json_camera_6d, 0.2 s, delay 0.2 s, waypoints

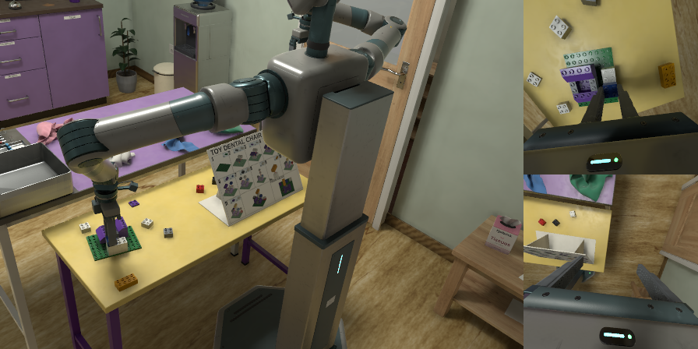R 166 -445 1963, -9 84 54, 72 -32 62, 128. L -502 212 1565, -9 84 54, 49 51 -71, 30. Base. Camera 1134, 9 -84 -54
{"right": {"position": [0.166, -0.445, 1.963], "rotation": [-0.689, -0.443, 0.574, 0.719, -0.318, 0.618], "gripper": 0.128}, "left": {"position": [-0.502, 0.212, 1.565], "rotation": [0.865, -0.198, 0.461, 0.493, 0.507, -0.707], "gripper": 0.030}, "base": [0.000, 0.000, 0.000]}

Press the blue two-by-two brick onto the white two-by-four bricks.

{"right": {"position": [0.166, -0.444, 1.963], "rotation": [-0.689, -0.444, 0.574, 0.719, -0.318, 0.618], "gripper": 0.128}, "left": {"position": [-0.502, 0.210, 1.567], "rotation": [0.862, -0.206, 0.463, 0.498, 0.509, -0.702], "gripper": 0.000}, "base": [0.000, 0.000, 0.001]}
